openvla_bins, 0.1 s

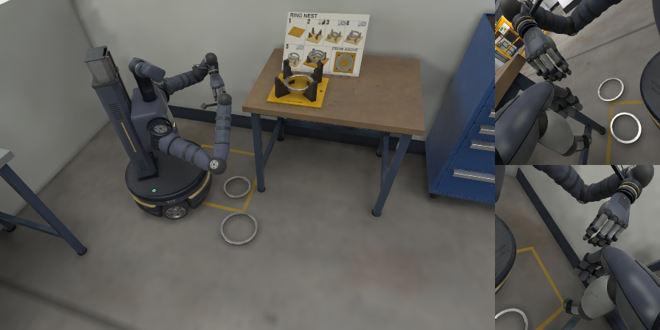R -139 -270 1668, 5 59 81, -24 -78 58, 39, tips 15 20 125, 21 74 126, 4 74 125, -12 74 122, -27 76 109. L -180 -391 1791, 11 78 62, -22 -59 78, 40, tips 15 -19 125, 21 -74 125, 4 -74 125, -13 -74 121, -27 -76 109. Base. Camera 1624, -8 -69 -72

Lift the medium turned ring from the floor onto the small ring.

128 132 132 128 128 128 104 128 128 128 128 128 128 128 128 128 128 128 128 128 128 128 129 132 132 128 128 128 104 128 128 128 128 128 128 128 128 128 128 128 128 128 128 128 128 128 128
